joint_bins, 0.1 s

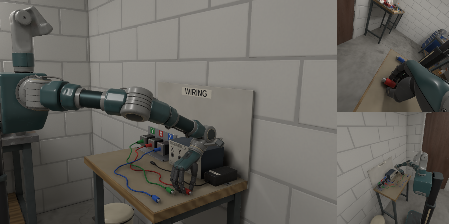R joints 86 53 -119 51 -77 105 3, 442 -507 16, -9 -13 -99, -99 11 7, 21, tips 15 30 124, 21 65 126, 4 67 126, -12 66 121, -28 68 109. Torso joints 718. Base. Camera -240 -1167 459, 66 74 -16, 75 -66 1

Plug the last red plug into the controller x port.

128 128 128 129 128 128 128 36 128 129 128 128 126 128 128 127 128 128 127 128 128 126 128 128 128 128 128
